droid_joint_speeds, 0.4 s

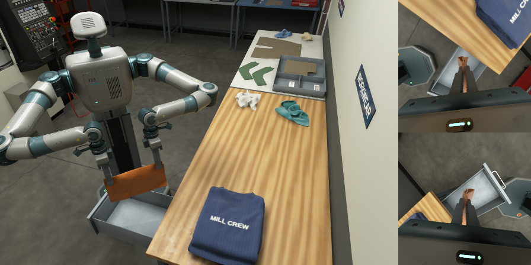R joints 82 33 -84 116 73 -93 -7, 576 -119 1022, 20 -1 -98, -98 2 -20, 9. L joints 82 32 -85 115 73 -92 -9, 580 110 1022, 20 0 -98, 98 -2 20, 9. Torso joints 789. Base. Camera 1461 -83 1941, -70 33 -63, 44 90 -2

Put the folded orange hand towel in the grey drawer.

[-0.03, 0.06, 0.04, 0.01, 0.10, -0.09, 0.36, 0.95, 0.01, -0.14, 0.00, -0.35, 0.13, 0.09, -0.61, 0.95, 0.000, 0.000, 0.000, 0.000]
